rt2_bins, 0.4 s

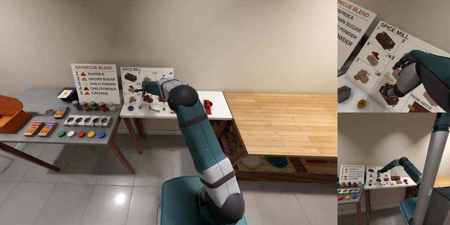R 740 374 157, 20 38 -90, 96 11 26, 39, tips 15 10 124, 16 84 126, 7 44 74. Base. Head 0 49. Camera 18 173 747, 66 0 -75, 0 -100 0

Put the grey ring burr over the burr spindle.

0 113 179 92 131 149 135 152 128 128 128 128 128 128 128 128 128 128 128 128 128 128
